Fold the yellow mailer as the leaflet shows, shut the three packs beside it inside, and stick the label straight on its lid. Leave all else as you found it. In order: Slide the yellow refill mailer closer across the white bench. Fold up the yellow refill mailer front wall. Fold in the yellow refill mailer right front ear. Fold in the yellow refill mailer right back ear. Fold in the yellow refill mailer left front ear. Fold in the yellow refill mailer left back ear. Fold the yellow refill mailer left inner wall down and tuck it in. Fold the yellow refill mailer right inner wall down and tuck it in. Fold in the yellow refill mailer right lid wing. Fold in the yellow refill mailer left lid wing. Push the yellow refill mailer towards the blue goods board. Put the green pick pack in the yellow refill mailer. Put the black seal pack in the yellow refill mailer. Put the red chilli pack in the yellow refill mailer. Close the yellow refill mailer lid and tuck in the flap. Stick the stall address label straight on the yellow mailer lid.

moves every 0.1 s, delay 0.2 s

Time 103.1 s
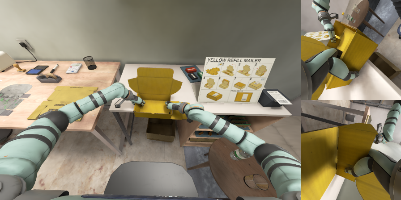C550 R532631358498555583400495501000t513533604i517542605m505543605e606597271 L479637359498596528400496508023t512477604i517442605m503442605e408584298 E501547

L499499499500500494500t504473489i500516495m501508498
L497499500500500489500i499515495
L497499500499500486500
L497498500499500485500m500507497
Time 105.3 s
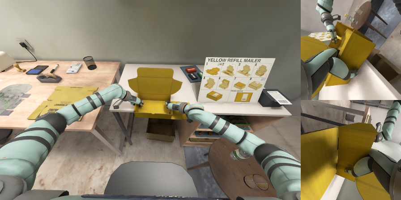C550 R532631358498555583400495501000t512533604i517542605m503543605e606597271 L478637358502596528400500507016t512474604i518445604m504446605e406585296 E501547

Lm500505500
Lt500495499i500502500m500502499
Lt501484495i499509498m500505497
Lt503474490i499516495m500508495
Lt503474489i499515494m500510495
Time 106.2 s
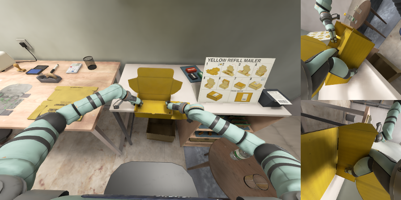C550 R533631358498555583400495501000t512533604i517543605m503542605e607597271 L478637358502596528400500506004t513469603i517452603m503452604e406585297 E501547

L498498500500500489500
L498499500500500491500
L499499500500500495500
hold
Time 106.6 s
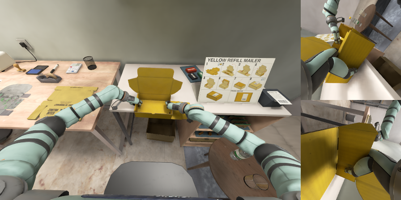C550 R532631358498555583400495501000t512533604i517542605m503542605e607597271 L477637358514595527401513507004t513468603i518452603m503452605e405588294 E501547

L500498499500500499500m502511494
hold
hold
hold
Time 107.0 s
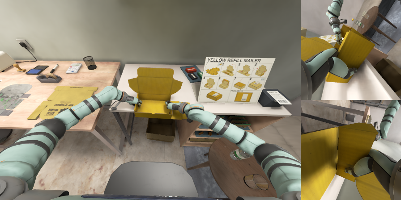C550 R532631358498555583400495501000t512533604i517542605m503542605e607597271 L477637358518595526402517507004t513468602i518452603m503451605e404589293 E501547

hold
hold
L500498498
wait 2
L500498499
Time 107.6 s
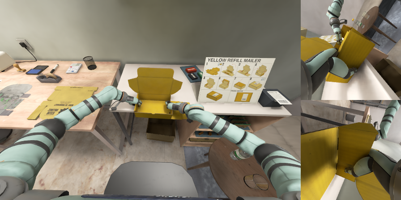C550 R532631358498555583400495501000t512533604i517542605m503543605e607597271 L477637358518595526402517507004t513468602i518452603m505451605e404589292 E501547

hold
L500498499501500503500
L501499498503500509500
L502500498505499514500
L503501497506499515500
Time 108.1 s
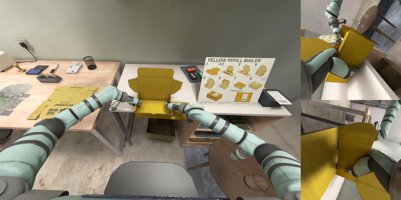C550 R532631358498555583400495501000t512533604i517542605m503543605e607597271 L477636357515595527401513507004t513468602i518451603m505451605e404589293 E501547

L502500498505499512500
L501500499502500507500
hold
L500500499500500500500
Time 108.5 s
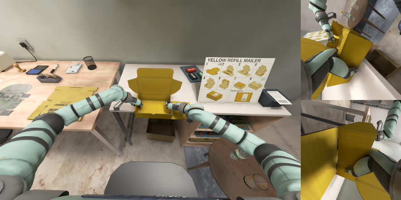C550 R532631358498555583400495501000t512533604i517542605m503543605e607597271 L477637357496594535400494506004t514468603i518452603m505452605e404585296 E501547

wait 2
Lt501488496i499506498m499506498
L500499500t500499500i500501500m500501500
Lt500501500i500499500m500499500
Lt500501500i500498500m501498500
Lt500501499i500498500m501498499
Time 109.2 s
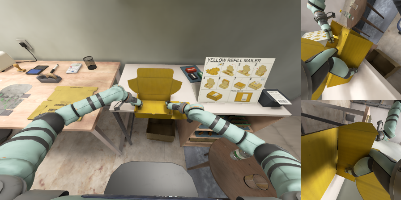C550 R532631358498555583400495501000t512533604i517542605m503543605e607597271 L477637357495594535400493506005t514470603i517452603m505452605e405584296 E501547

Rt506526487i498478488m502490494 Lt500502499i500497500m500497499
Lt500510500i501489501m500490500
Lt499511501i501484502m499489501
Rm503489493 Li500482502m499492501
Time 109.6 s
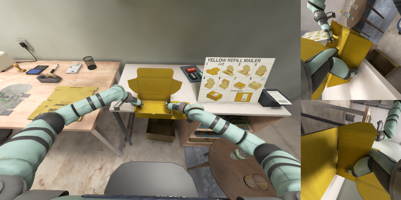C550 R532631358498555583400495501000t512533604i517542605m501542605e607597271 L477637357495594535400493506011t514472603i518449603m505448604e405584296 E501547

Li500483502
Lt500502501i500485501m499499500
Rm501491495 Li501487501
hold
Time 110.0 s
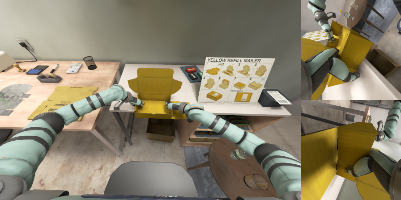C550 R533631359498555583400495501000t512533604i517542605m504542605e607597271 L477636357496594535400493506032t513482604i517436605m504439605e405584297 E501547

Rm500492496
L500501499
L499499499
Rm501491494 L498491500501500500500i501494500
L498475501504500498500i501498500
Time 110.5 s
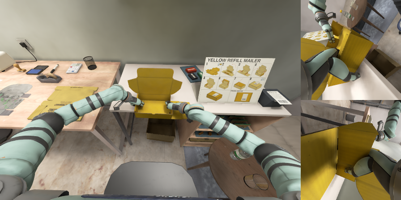C550 R533631358498555583400495501000t512533604i517542605m503543605e607597271 L477636357496594535400493506036t513483605i517430605m504439605e404584296 E501547

L498463501507500496500i500507500
L499459501508500495500i500511500
L498464501507500496500i500511500
L497476501504499498500
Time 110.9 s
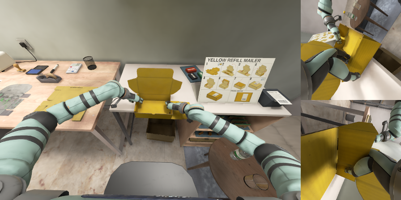C550 R532631358498555583400495501000t512533604i517542605m504543604e607597271 L476625358499591541400497505036t513483605i518429605m504439605e400581295 E501547

L494488501502500499500
L490495501501500499500
L490500500
Ri499478487m501492496 L495502500
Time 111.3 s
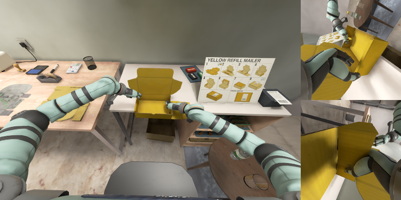C550 R532631358498555583400495501000t512533604i517542605m504543604e607597271 L474616359502588547400500505032t513483605i518438605m504439605e396577294 E501547

L499504500
L500505499
Ri499479488m499494497 L500505499
L500505500
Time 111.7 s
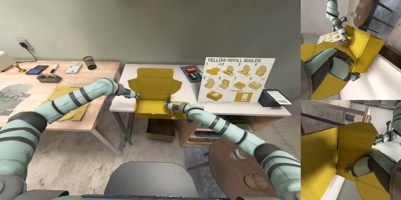C550 R533631358498555583400495501000t512533604i517542605m506543605e607597271 L472617359502588547400500505032t513483605i518438605m504439605e395577293 E501547

L500506500
L501508499
Rt507526487m499493496 L500511500i500499500
L499514500
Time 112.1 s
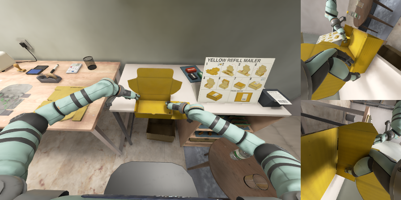C550 R533631359498555583400495501000t512533604i517542605m505543605e607597271 L472619359503588547400501505031t513483605i517439605m504439605e395578293 E501547

L498515501
Rm501491495 Li503495502
hold
Li504494503
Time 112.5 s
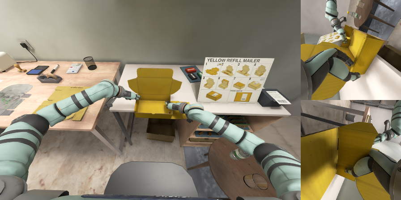C550 R532631359498555583400495501000t512533604i517542605m503543605e606597272 L473620359504588548400502505030t513483605i515442603m504439605e395580293 E501547

Rm498494497 Li504493503
R500503502498500499500 Li505492504
R500501502496500500500
R500499503495500500500m500492495 Li506491503
